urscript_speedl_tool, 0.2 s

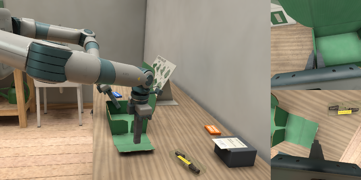R 28 463 814, -1 100 4, 36 4 -93, 0. L -79 488 1235, 50 86 11, 22 0 -98, 9. Base. Camera 542, 1 30 95, 100 -5 0

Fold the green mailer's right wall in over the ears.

speedl(in_tool([-0.002, 0.044, 0.133, 0.15, 0.03, 0.35]), a=5) # right
rq_move(255) # right
speedl(in_tool([0.000, 0.000, 0.000, 0.00, 0.00, 0.00]), a=5) # left
rq_move(255) # left
set_base([0.000, 0.000, 0.00])
